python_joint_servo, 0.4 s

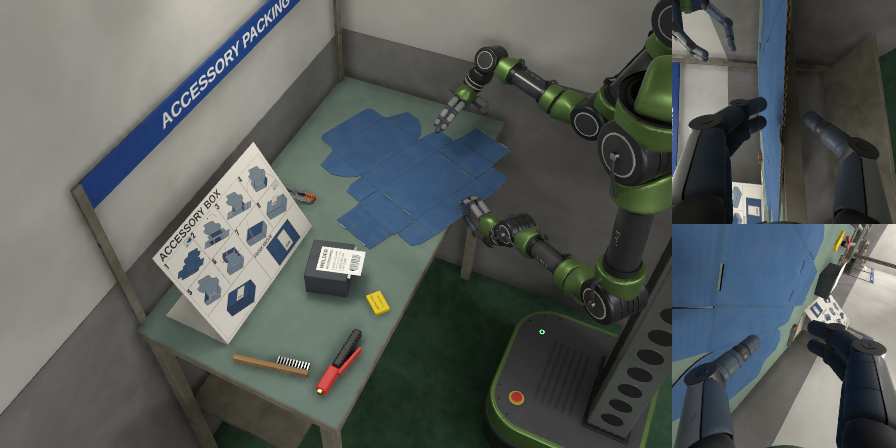R joints 20 14 83 24 -81 -107, 607 -231 929, 28 83 -47, -26 54 80, 51, tips 0 -35 145, 12 34 147, -12 34 147. L joints -38 -15 89 -3 -38 5, 445 -52 819, 80 -56 -24, -20 13 -97, 40, tips 0 31 146, 12 -27 146, -12 -27 147. Torso joints 702. Base. Camera 114 1199 2259, 34 -55 -76, -88 -47 -5
right.servo_j([0.341, 0.242, 1.448, 0.421, -1.409, -1.875])
right.gripper.move(0.051)
right.move_thumb(0.000, -0.035, 0.145)
right.move_index(0.012, 0.034, 0.147)
right.move_middle(-0.012, 0.034, 0.147)
left.servo_j([-0.668, -0.270, 1.560, -0.055, -0.658, 0.093])
left.gripper.move(0.040)
left.move_thumb(0.000, 0.031, 0.146)
left.move_index(0.012, -0.027, 0.146)
left.move_middle(-0.012, -0.027, 0.147)
torso.move(0.702)
base.move(0.000, 0.000, 0.000)

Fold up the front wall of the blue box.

right.servo_j([0.341, 0.242, 1.446, 0.421, -1.408, -1.876])
right.gripper.move(0.052)
right.move_thumb(0.000, -0.036, 0.146)
left.servo_j([-0.697, -0.276, 1.463, -0.107, -0.389, 0.141])
left.gripper.move(0.026)
left.move_thumb(0.000, 0.023, 0.146)
left.move_index(0.012, -0.020, 0.146)
left.move_middle(-0.012, -0.019, 0.147)
